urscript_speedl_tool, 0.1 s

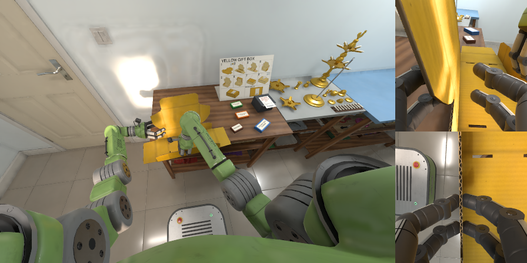R -80 670 334, -20 98 -6, -25 1 97, 0, tips 18 -6 146, 18 6 146, -18 6 145, -18 -7 145. L -204 628 460, 96 17 24, 25 -5 -97, 31, tips 18 21 146, 18 -26 146, -18 -24 146, -18 20 146. Base. Head -8 55. Camera 1515, 0 82 57, 100 0 0

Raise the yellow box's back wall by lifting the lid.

speedl(in_tool([0.000, 0.000, 0.000, 0.00, 0.00, 0.00]), a=5) # right
rq_move(255) # right
set_thumb([0.000, 0.000, 0.000]) # right
set_index([0.000, 0.000, 0.000]) # right
set_middle([0.000, 0.000, 0.000]) # right
set_ring([0.000, 0.000, 0.000]) # right
speedl(in_tool([-0.049, 0.010, -0.043, -0.29, -0.17, 0.11]), a=5) # left
rq_move(121) # left
set_thumb([0.000, 0.057, 0.003]) # left
set_index([0.000, -0.060, 0.004]) # left
set_middle([0.000, -0.052, 0.003]) # left
set_ring([0.000, 0.055, 0.003]) # left
set_base([0.000, 0.000, 0.00])
set_head([0.00, 0.00])
